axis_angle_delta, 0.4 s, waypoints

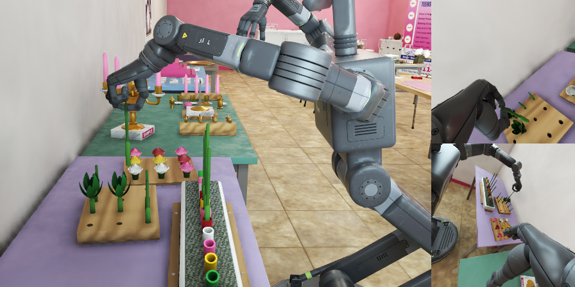R 291 -329 397, 0 0 -100, 50 86 0, 96, tips 15 -12 123, 21 106 124, 4 106 125, -13 107 122, -28 104 102. L 626 270 268, 10 -6 -99, -99 6 -11, 0, tips 18 -35 106, 19 -53 108, 6 -44 65, -10 -40 58, -22 -40 53. Base. Camera 385 1259 501, 2 -96 -29, -100 -3 3

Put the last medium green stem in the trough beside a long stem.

right position: 0.0 -0.1 -0.1; rotation: -0.88 0.44 0.15 0.1
left position: -5.2 8.7 2.7; rotation: -1.00 -0.06 0.02 3.6; thumb: 0.1 -0.4 -0.2; index: 0.0 0.4 -0.2; middle: 0.0 -0.1 -0.1; ring: 0.0 -0.2 -0.1; little: 0.0 0.0 0.0
base: 0.0 0.1 0.0
